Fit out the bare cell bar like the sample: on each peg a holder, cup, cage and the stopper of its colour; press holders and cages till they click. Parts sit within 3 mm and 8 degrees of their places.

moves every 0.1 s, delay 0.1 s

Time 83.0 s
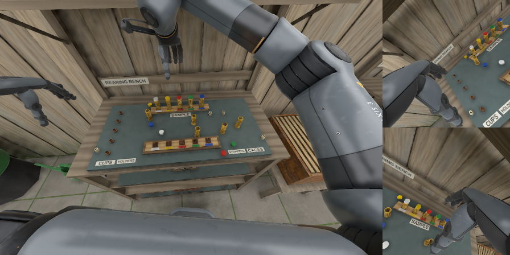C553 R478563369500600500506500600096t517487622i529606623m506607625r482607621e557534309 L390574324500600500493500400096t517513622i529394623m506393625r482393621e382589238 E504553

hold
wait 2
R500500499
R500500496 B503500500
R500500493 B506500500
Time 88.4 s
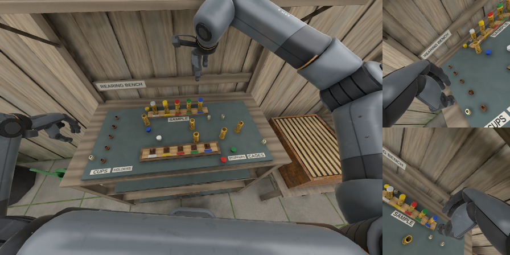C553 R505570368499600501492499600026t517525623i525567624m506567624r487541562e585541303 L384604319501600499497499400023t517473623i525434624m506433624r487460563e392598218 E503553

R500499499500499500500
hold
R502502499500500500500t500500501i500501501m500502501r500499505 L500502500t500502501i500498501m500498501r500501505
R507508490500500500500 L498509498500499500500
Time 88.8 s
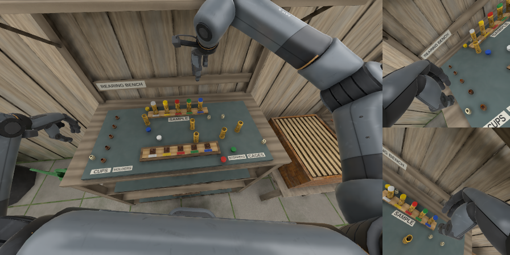C553 R505570368499600501491499600025t517525623i525567624m506567624r487541562e585542303 L384604319501600499497499400023t517473623i525434624m506433624r487459562e392598218 E503553

R513516481500499500500 L496518496500497500500
R517527483500498500500 L495528495500496500500
R517538491500498500500 L495535495501496501500
R515546500499498500500 L495541497501496501500
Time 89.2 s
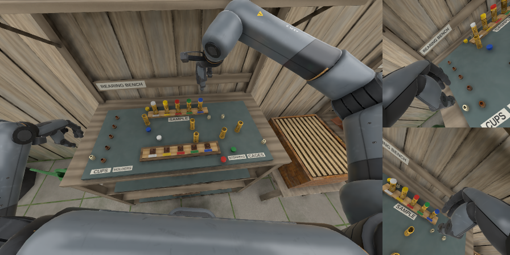C553 R510579362499600501490499599026t517525624i525568625m506568625r487540566e592545300 L382613318501600499501499400027t517475624i525432625m506432625r487460566e395600215 E503553

R513550506 L495543497500497500500
R512550508500499500500 L494539497500497500500
R511550508500498500500 L495532496500497500500
R512549509 L496523496500497500500
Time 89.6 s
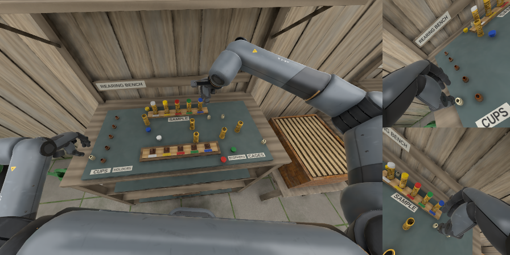C553 R516600364499600500487499599026t517525624i525568625m506568625r487540566e598553295 L379631316501600500506500400027t517475624i525432625m506432625r487460566e402603209 E503553

R512549511500498500500 L496516496500497501500
R512549514 L497508498
R512548517501498500500
R511542518e494521499
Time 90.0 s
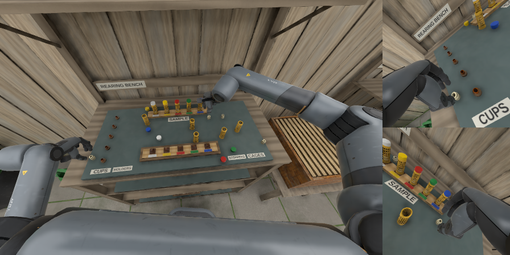C553 R521622369499600500485500599026t517525624i525568625m506568625r487540566e598561294 L378636315500600500509500400027t517475624i525432625m506432625r487460566e405605208 E503553

R511534519500499500500 L500500500
R511523521500498500500
R509514520
R505506513
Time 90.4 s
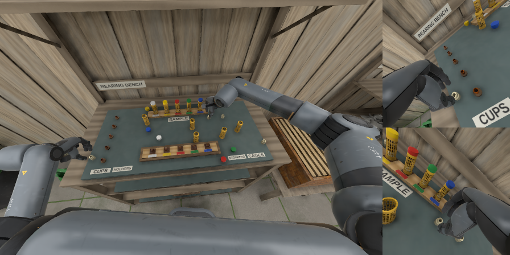C553 R525635378499600500482500598026t517525624i525568625m506568625r487540566e595568294 L378636315500600500509500400027t517475624i525432625m506432625r487460566e405605208 E503553

hold
R500499500
hold
R500501500
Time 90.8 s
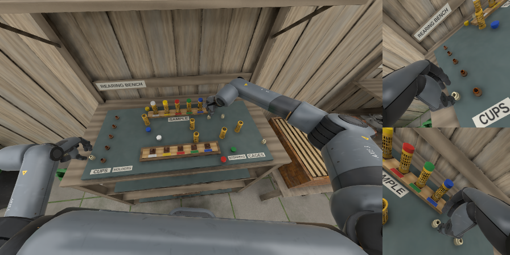C553 R526636380499600500482500598026t517525624i525568625m506568625r487540566e594569295 L378636315500600500509500400027t517475624i525432625m506432625r487460566e405605208 E503553

R499508500
R498515499
R499517499
R500516499
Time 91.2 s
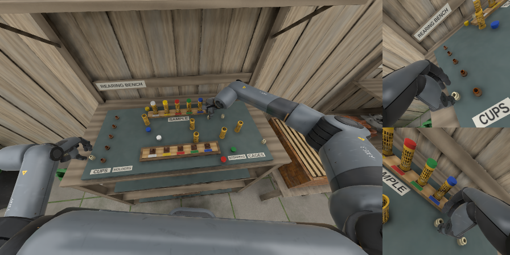C553 R526640380499600500482500598026t517525624i525568625m506568625r487540566e593570295 L378636315500600500509500400027t517475624i525432625m506432625r487460566e405605208 E503553

R501513499
R501509500
R500504500
hold
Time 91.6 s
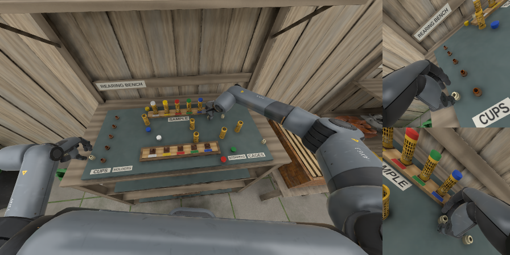C553 R526645380499600500482500598026t517525624i525568625m506568625r487540566e592573295 L378636315500600500509500400027t517475624i525432625m506432625r487460566e405605208 E503553

hold
hold
Rt500506500i499494500m500495500
hold
Rt500506500i499494500m500495500
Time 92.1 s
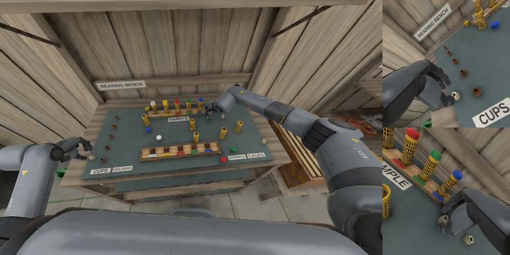C553 R526645380499600500482500598021t517528624i525565625m506566625r487540566e592573295 L378636315500600500509500400027t517475624i525432625m506432625r487460566e405605208 E503553

Rt500506500i499493500m500495500
Rt500505500i499494500m500495500
Rt500501500i500497500m500494500
R500500500t500503499i500497499m500499500
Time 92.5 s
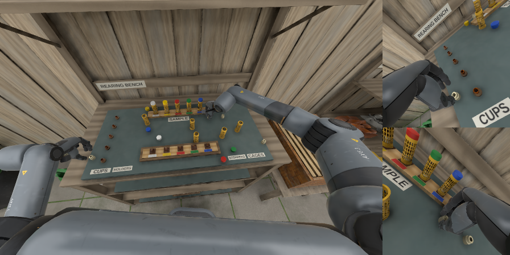C553 R526645380499600500482500598011t517532624i525559626m506560625r487540566e592573295 L378636315500600500509500400027t517475624i525432625m506432625r487460566e405605208 E503553

Rt500507498i500495499m500499499
Rt501511497i500494498m500498498r500500497
hold
R500496499m500496498r500500497
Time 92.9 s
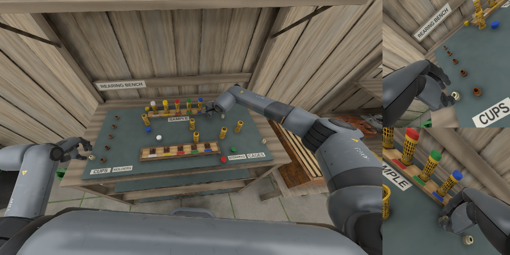C553 R526645380499600500482500598008t516534624i524557625m506560625r487540565e592573295 L378636315500600500509500400027t517475624i525432625m506432625r487460566e405605208 E503553

R499489498r500500497
R498482490t502510497r500500497
R497480478
R496481466t502509498r500500497
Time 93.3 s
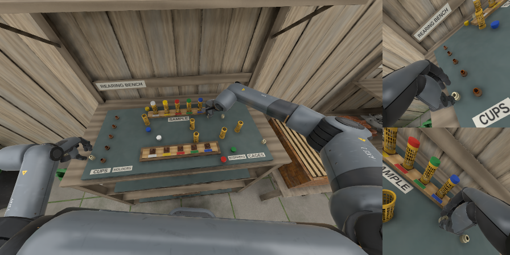C553 R525639377499600500482499598008t517534624i524558625m506560624r487540561e594571294 L378636315500600500509500400027t517475624i525432625m506432625r487460566e405605208 E503553

R495485456
R494490451t501510497i499493498m500495498r500501498e520496484
R493493450t501512497r500501498e517500484
R493496450t502512496e515499486
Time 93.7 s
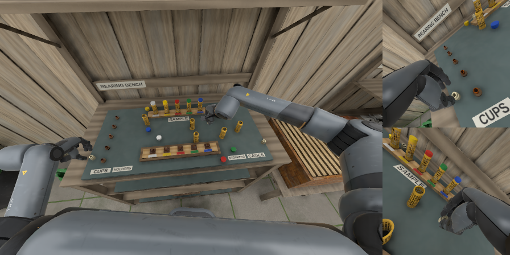C553 R523634358499600501482499598008t517534624i524557625m506560624r487541558e602567289 L378636315500600500509500400027t517475624i525432625m506432625r487460566e405605208 E503553

R493497450r500501499
R494499454
R495499461r500502499
R496500470
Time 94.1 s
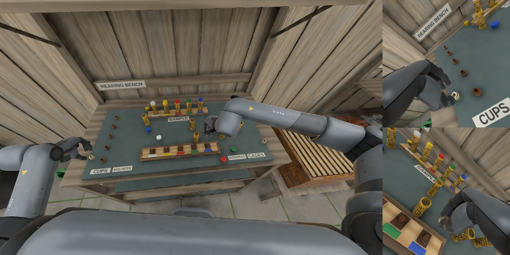C553 R520632338499600501482499598007t517535624i524558625m506560625r487542557e608567283 L378636315500600500509500400027t517475624i525432625m506432625r487460566e405605208 E503553

R496500478t502509497
R498501486t501508498i500494498m500496498
hold
hold
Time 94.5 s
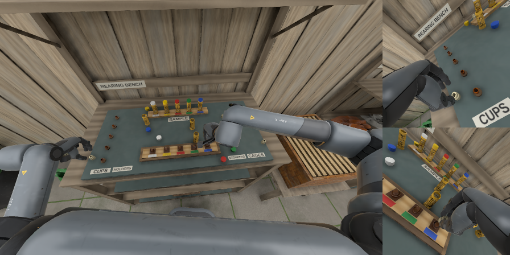C553 R519632329499600500482500598008t517534624i524557625m506559624r486543556e609567281 L378636315500600500509500400027t517475624i525432625m506432625r487460566e405605208 E503553

R500500500
hold
R500502500 L500504500
R500507499 L500512500500500499500
R500509498 L500517500
